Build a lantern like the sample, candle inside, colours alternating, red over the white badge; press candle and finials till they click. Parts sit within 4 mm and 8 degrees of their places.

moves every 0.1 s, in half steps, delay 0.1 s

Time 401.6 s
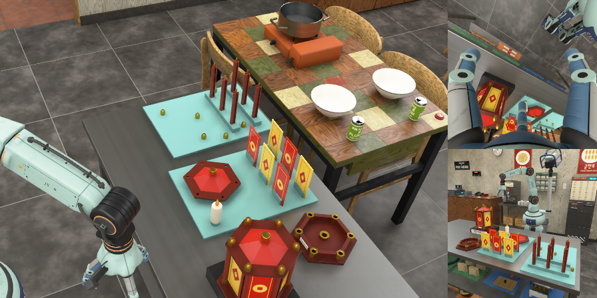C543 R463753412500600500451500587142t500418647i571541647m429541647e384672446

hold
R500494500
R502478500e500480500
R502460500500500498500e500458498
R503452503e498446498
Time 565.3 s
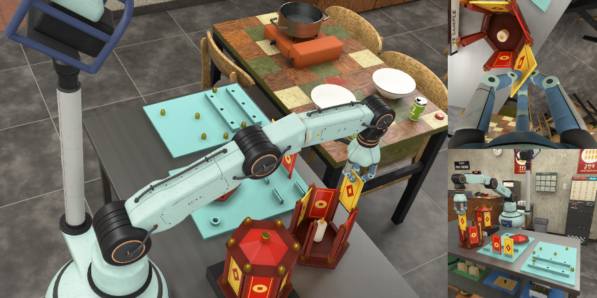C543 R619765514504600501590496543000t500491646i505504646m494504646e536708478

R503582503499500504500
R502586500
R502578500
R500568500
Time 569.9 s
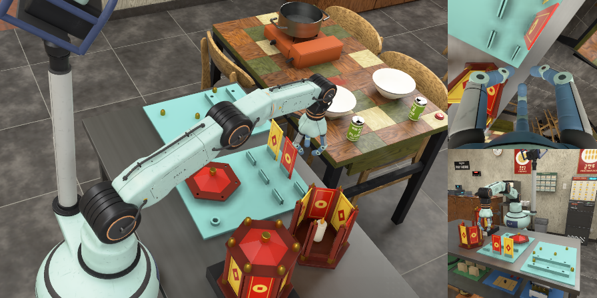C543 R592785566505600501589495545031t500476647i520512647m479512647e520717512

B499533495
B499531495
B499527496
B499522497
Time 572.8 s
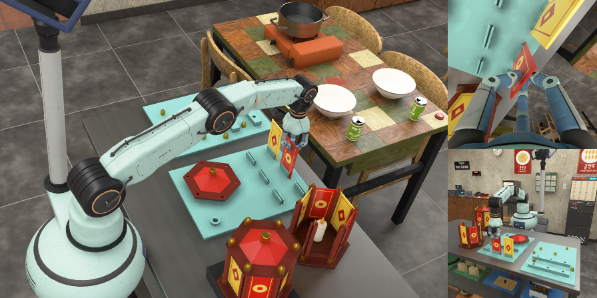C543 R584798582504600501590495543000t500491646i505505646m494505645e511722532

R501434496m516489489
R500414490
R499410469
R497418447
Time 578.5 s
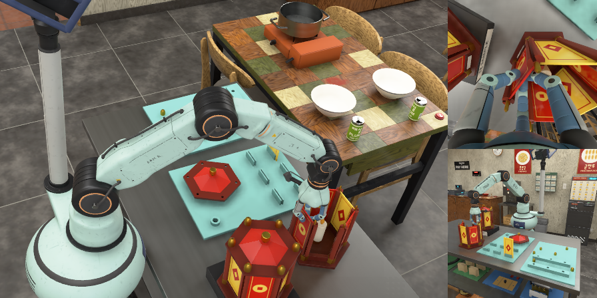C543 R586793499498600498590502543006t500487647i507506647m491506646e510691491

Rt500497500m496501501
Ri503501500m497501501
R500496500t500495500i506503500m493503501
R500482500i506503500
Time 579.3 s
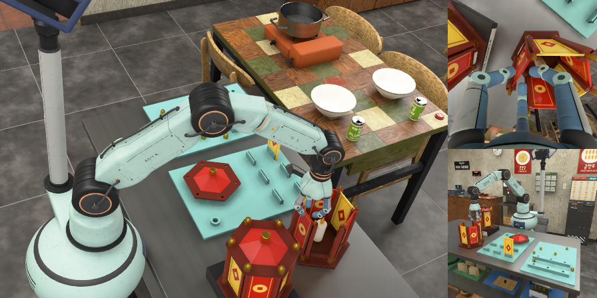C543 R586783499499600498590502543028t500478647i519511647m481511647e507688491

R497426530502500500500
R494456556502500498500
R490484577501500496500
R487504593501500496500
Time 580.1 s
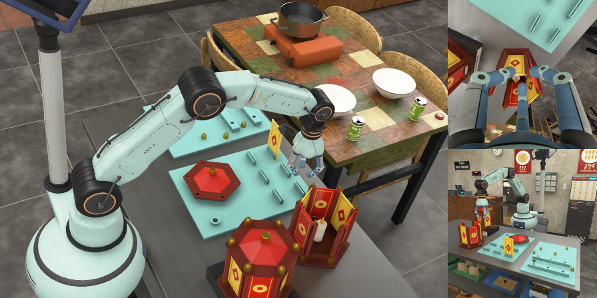C543 R582773530503600500590498543028t500478647i519511647m481511647e501684502

R488518601503500496500
R488520600503500496500
R488520600505498495500
R488520601505498495500
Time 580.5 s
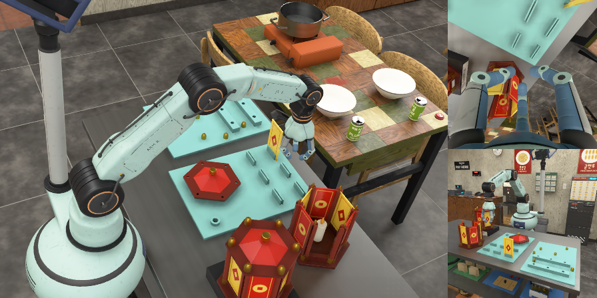C543 R579777553506600501590495543028t500478647i519511647m481511647e501689512

R488518600503500496500
R488518600503500496500
R488520600503500494500
R488520601503500494500
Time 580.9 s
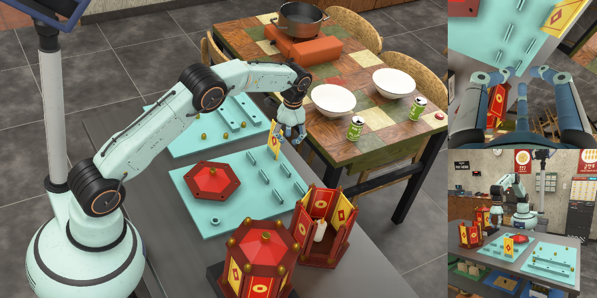C543 R577781575509600503590491543028t500478647i519511647m481511647e502696523

R488520600503500494500
R489522596
R491526586503498496500
R493528564503498496500
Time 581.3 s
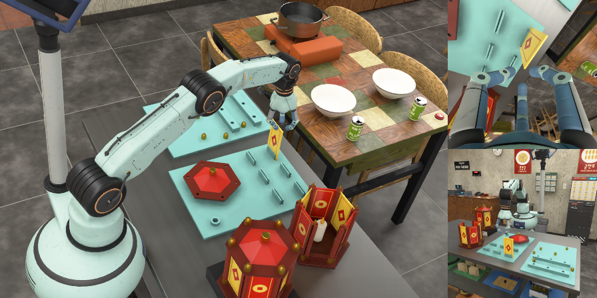C543 R574786597512599504590488543028t500478647i519511647m481511647e502710535

R497528538
R499516518502500498500
R499506504
hold
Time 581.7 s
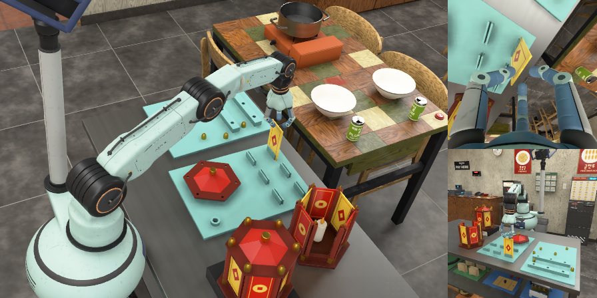C543 R573790604513599505589486543028t500478647i519511647m481511647e502720541

hold
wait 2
R502500498
hold
hold
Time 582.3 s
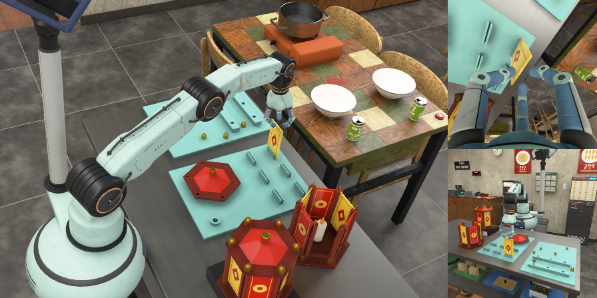C543 R573790604513599505589486543028t500478647i519511647m481511647e502719541

hold
R502510500t500505500i496498500m504497500
R502522500
R502530500t500505500i496497500m505497500
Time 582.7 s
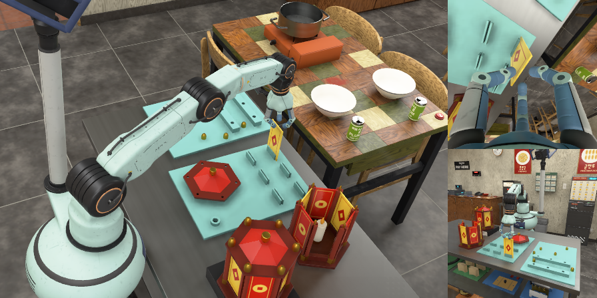C543 R574792604513599505589486543024t500480647i518510647m482510647e502720541

R502534500t500505500i496497500m505497500
R500528500t500505500i496497500m505497500
R500518500t500505500i495498500m505497500
R500508500t500505500i495498500m505497500
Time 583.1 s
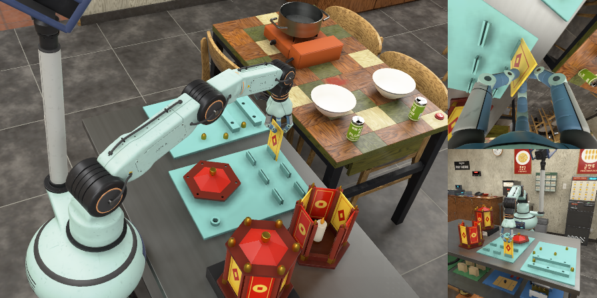C543 R574798604513599505589486543012t500487647i513507647m488507647e503722541

Rt500505500i495498500m505497500
Rt500500499i495497500m505497500
Rt500499499i495496499m506496499
Ri494496499
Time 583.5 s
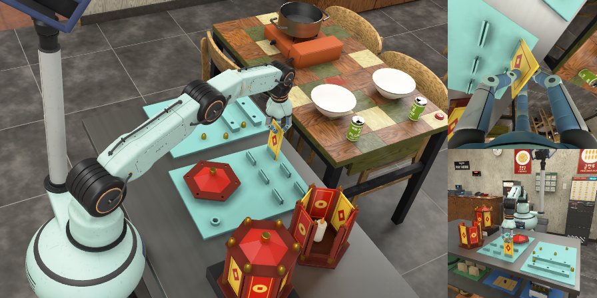C543 R574799604513599505589486543005t500488647i508506647m492505648e503722541

Rt500508497i493495495m508495494
Rt500514494i487492490m514492489
Rt500518491i482490486m520489485
R500496500m519489486
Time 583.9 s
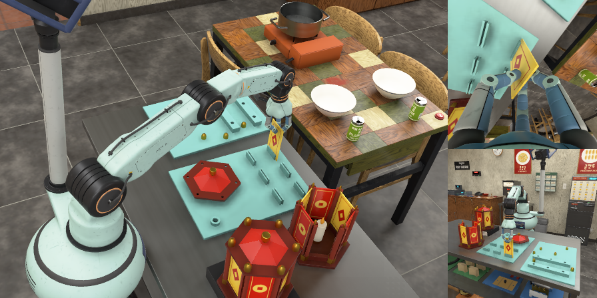C543 R574799604513599505589486543000t500490646i506504646m494504646e503723541

R500480500
R500460500
R500434498
R501416494
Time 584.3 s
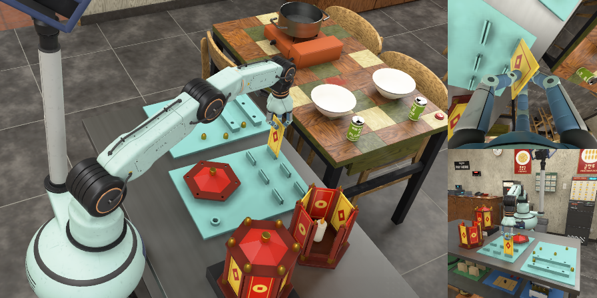C543 R574792604513599505589486543000t500490646i506504646m495504646e503721541

R507414475500496500500
R510420453500492502500
R515432429497488504500
R519444416497484504500
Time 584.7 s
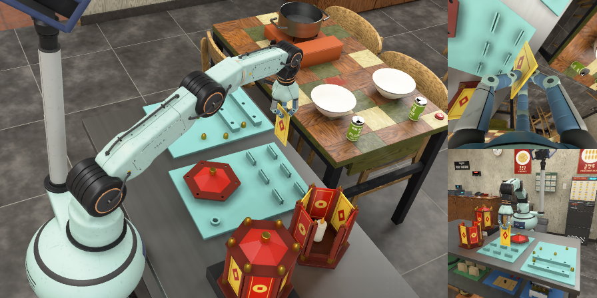C543 R576774597513599506587486547000t500490646i506504646m495504646e502712537

R520448410497480504500
R520450410497478504500
R520450408497476506500
R520450408495474505500
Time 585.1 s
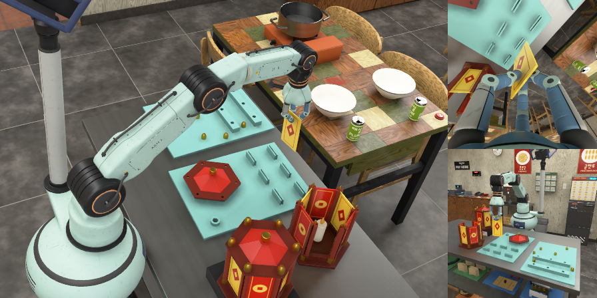C543 R580763577509599506579489560000t500490646i506504646m495504646e502699525

R522452410495474503500
R522452410497474504500
R520450410495472503500
R520450410496470501500
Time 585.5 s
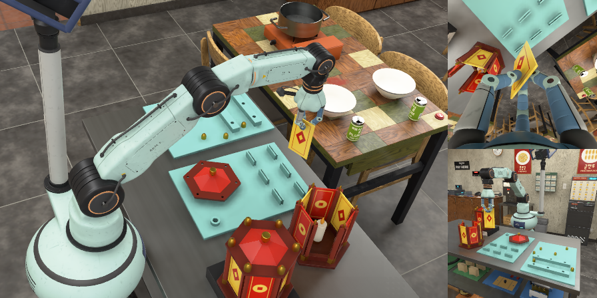C543 R585752557505600505565493575000t500490646i506504646m495504646e504693515

R520454410496470501500
R523460407495470503500
R523474403495470503500
R524490401495468503500
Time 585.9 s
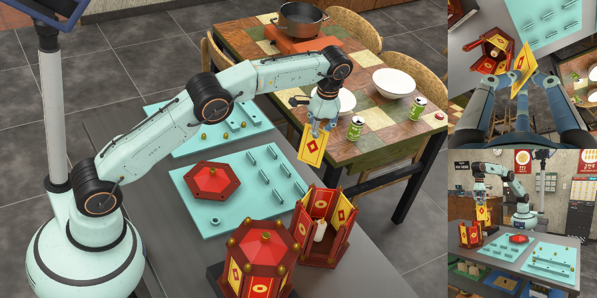C543 R590742536503600503546496588000t500490646i506504646m495504646e506691506

R523498396494468501500
R524504397494470501500
R524504397494474501500
R524506397494476501500
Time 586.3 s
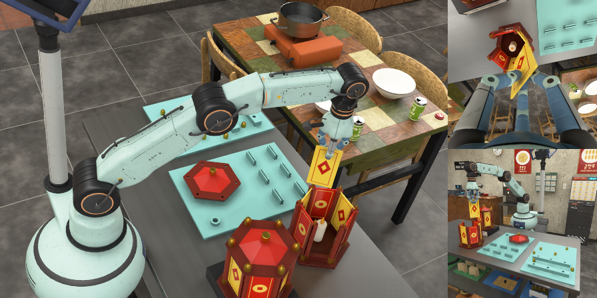C543 R596742511501600500522500597000t500490646i506504646m495504646e511692495

R523510403494478501500
R520512408494482501500
R514520433496488499500
R509522459498494500500
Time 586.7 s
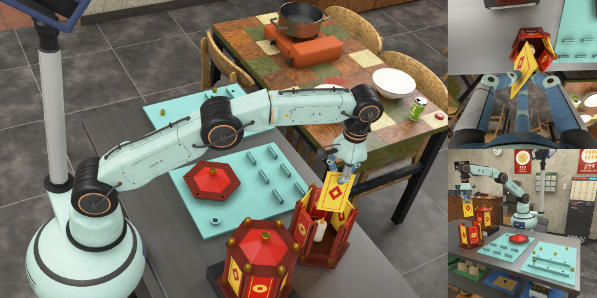C543 R600745493500600497510503599000t500490646i506504646m495504646e514695489

R505514483498498500500
hold
hold
R500500500
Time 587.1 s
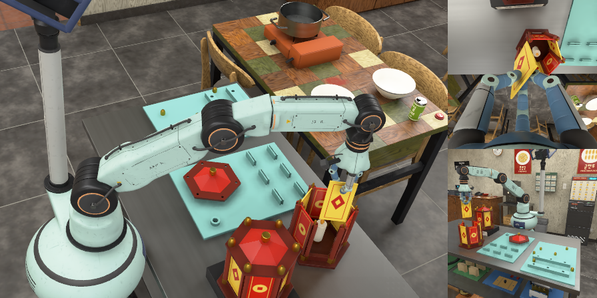C543 R601747489501600496508504600000t500490646i506504646m495504646e514696486

hold
R500502498502500500500
R498502498506500499500
R498502498508500499500
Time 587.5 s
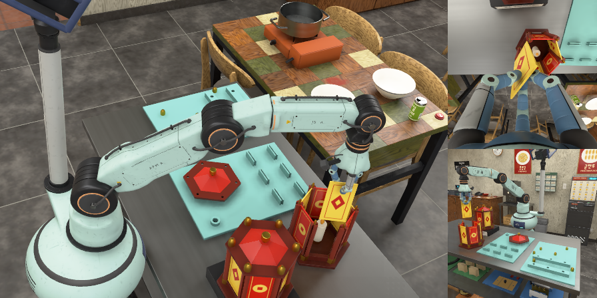C543 R601748489500600497508503600000t500490646i506504646m495504646e514696486

R499500496508500499500
R501502496506500499500
R500502498504500501500
R500502500504500501500
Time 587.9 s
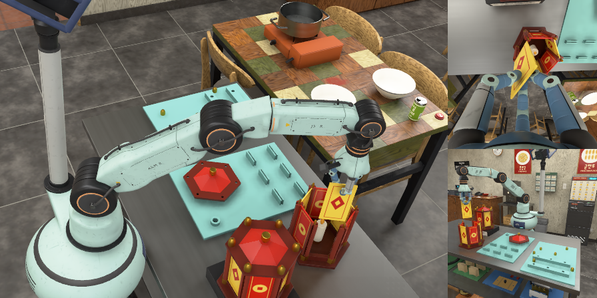C543 R601748488501600503508497600000t500490646i506504646m495504646e514695484

hold
hold
hold
R500508500
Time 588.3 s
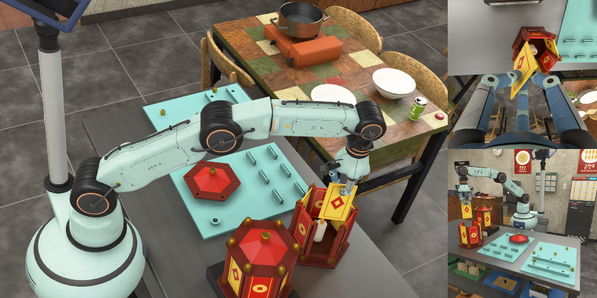C543 R601748488501600504508496600000t500490646i506504646m495504646e514695484

R498518500
R498522500
R500522500
R502524500
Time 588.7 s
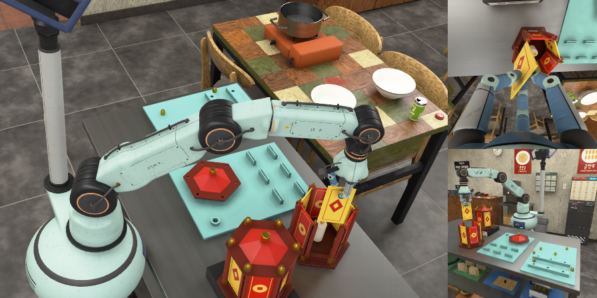C543 R601752488501600504508496600000t500490646i506504646m495504646e513694484

R500524500
R500528500
R500528500
R500518500
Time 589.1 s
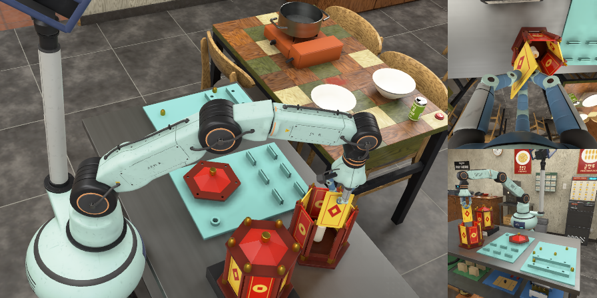C543 R601758488501600504508496600000t500490646i506504646m495504646e513694484

hold
hold
R500518500
R500540500
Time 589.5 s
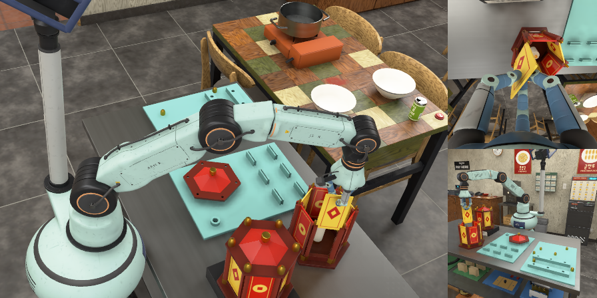C543 R601759488501600504508496600000t500490646i506504646m495504646e513694484

R500560500
R500574500
R500584500
R500586500
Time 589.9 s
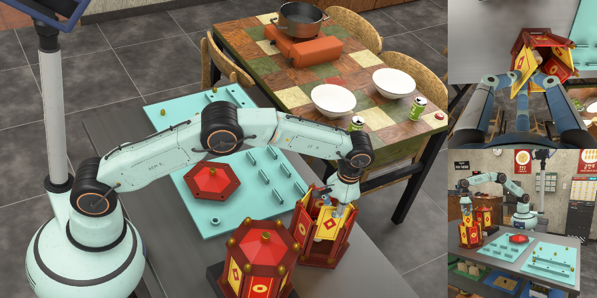C543 R601774488500600504508496600000t500490646i506504646m495504646e514695484

R500580500
R500568500
R498552500
R500534500
